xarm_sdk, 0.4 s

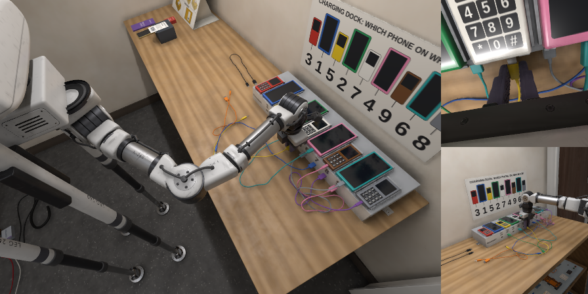R 808 -246 34, 11 0 -99, 0 -100 0, 15. Base. Camera 458 -583 737, 15 55 -82, 89 -44 -13
arm.set_servo_cartesian([808.2, -246.0, 34.2, 179.8, -6.4, 0.2])
arm.set_gripper_position(115)
base.move(0.0, 0.0, 0.0)

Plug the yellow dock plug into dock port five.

arm.set_servo_cartesian([815.9, -245.7, 33.7, 179.9, -5.9, 0.2])
arm.set_gripper_position(58)
